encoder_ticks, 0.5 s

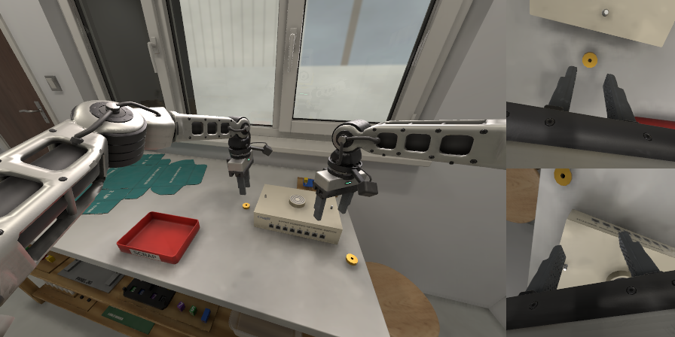R joints 109 21 -113 79 -69 79 20, 510 -99 111, 0 0 -100, -53 85 0, 70. L joints 105 18 -121 54 -57 76 115, 588 163 92, 0 -9 -100, -100 4 0, 36. Torso joints 327. Base. Camera 128 21 427, 85 21 -48, 24 -97 0
3291,2285,767,2942,1264,2950,2275,70,3248,2258,666,2657,1396,2917,3357,36,327,0,0,2048

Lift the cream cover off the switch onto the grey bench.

3288,2142,703,2749,1355,2936,2902,70,3218,2315,721,2652,1454,2900,3296,76,327,0,0,2048
